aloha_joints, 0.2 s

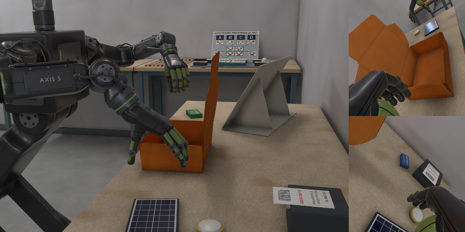R joints 67 84 -66 116 70 -58 31, 455 -366 128, 1 0 -100, 99 12 1, 96, tips 15 -12 123, 21 106 124, 4 106 125, -13 106 121, -28 104 102. L joints 41 75 -30 121 105 -63 -25, 395 233 177, 9 -15 -99, -45 87 -17, 46, tips 15 -16 124, 21 -77 125, 4 -77 125, -13 -77 121, -28 -80 110. Torso joints 372. Base. Camera 629 -1134 434, -16 95 -25, 99 16 -2
[0.718, 1.312, -0.524, 2.114, 1.830, -1.092, -0.442, 0.48, 0.015, -0.016, 0.124, 0.021, -0.077, 0.125, 0.004, -0.077, 0.125, -0.013, -0.077, 0.121, -0.028, -0.080, 0.110, 1.163, 1.459, -1.159, 2.031, 1.217, -1.011, 0.533, 1.00, 0.015, -0.012, 0.123, 0.021, 0.106, 0.124, 0.004, 0.106, 0.125, -0.013, 0.106, 0.121, -0.028, 0.104, 0.102, 0.372, 0.000, 0.000, 0.000]

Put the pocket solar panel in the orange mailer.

[0.718, 1.312, -0.525, 2.114, 1.830, -1.093, -0.442, 0.47, 0.015, -0.016, 0.124, 0.022, -0.078, 0.125, 0.004, -0.077, 0.125, -0.013, -0.077, 0.121, -0.027, -0.080, 0.109, 1.114, 1.505, -1.177, 1.938, 1.294, -0.900, 0.374, 1.00, 0.015, -0.012, 0.123, 0.021, 0.106, 0.124, 0.004, 0.106, 0.125, -0.013, 0.106, 0.122, -0.028, 0.104, 0.102, 0.372, 0.000, 0.000, 0.000]
